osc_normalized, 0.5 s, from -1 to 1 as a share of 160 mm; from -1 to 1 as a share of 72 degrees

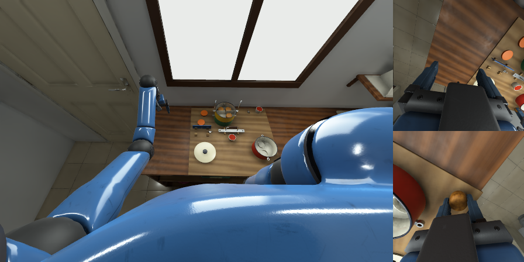R 156 -583 31, 0 0 -100, -91 -41 0, 41. L 634 74 246, 0 0 -100, 0 -100 0, 94. Base. Camera 94 -17 893, 48 -13 -87, -25 -97 0

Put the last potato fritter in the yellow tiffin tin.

[0.007, 0.006, 0.260, 0.000, 0.000, 0.000, 0.14, 0.000, 0.000, 0.000, 0.000, 0.000, 0.000, -1.00, 0.000, 0.000, 0.000]
